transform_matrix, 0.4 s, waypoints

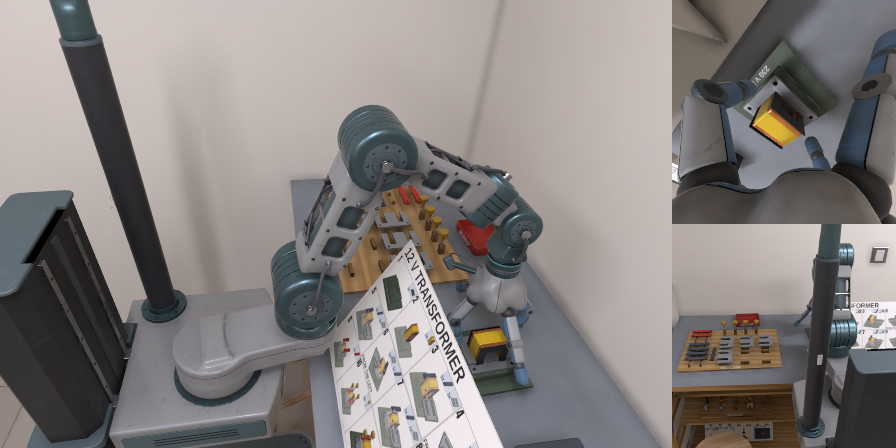R 577 5 75, 1 -9 -100, 100 4 0, 101, tips 0 -60 158, 124 0 138, 0 60 158, -124 0 138. Base. Camera 183 -508 764, 13 79 -60, 99 -15 2
matrix: -0.039 0.999 0.007 0.577 0.995 0.039 -0.092 0.005 -0.093 0.004 -0.996 0.075; gripper: 0.101; thumb: 0.000 -0.060 0.158; index: 0.124 0.000 0.138; middle: 0.000 0.060 0.158; ring: -0.124 0.000 0.138
base: 0.000 0.000 0.000

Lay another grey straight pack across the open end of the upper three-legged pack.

matrix: 0.094 0.996 0.007 0.562 0.992 -0.093 -0.080 0.055 -0.079 0.014 -0.997 0.109; thumb: 0.000 -0.059 0.158; ring: -0.124 0.000 0.139
